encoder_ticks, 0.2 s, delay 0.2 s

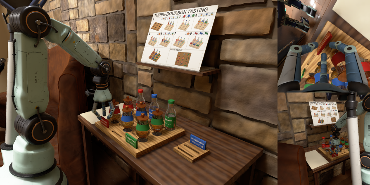R joints -11 -11 131 -2 48 11, 287 61 81, 2 2 -100, 100 2 2, 34, tips 0 -25 146, 22 13 146, -21 12 146. Torso joints 157. Base. Camera -148 -772 486, 60 75 -29, 78 -63 -1
1918,1919,3536,2026,2596,2177,34,0,-25,146,22,13,146,-21,12,146,157,0,0,2048

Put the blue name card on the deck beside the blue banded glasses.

1949,1899,3391,2013,2910,2069,34,0,-25,147,22,13,146,-21,12,146,157,0,0,2048
